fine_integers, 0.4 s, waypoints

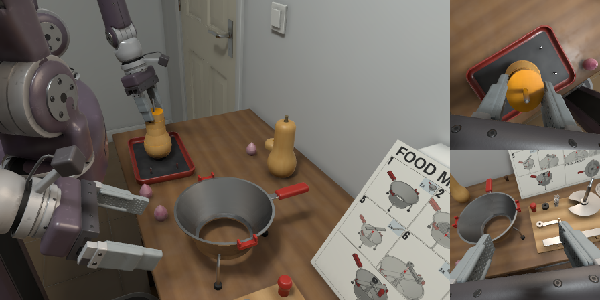R 167 -313 234, 84 -2 -55, -5 -100 -5, 94. L 294 215 158, 22 -21 -95, -70 -72 -1, 48. Base. Camera 138 -673 574, 33 78 -52, 92 -39 0
16652,-31327,23360,-27493,1089,-14871,9400,29350,21490,15790,27801,-11281,4386,4792,0,0,0

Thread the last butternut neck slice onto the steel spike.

16617,-31327,23371,-27496,1088,-14870,9400,29335,21472,15766,27682,-11430,4403,6996,-2,-15,-5
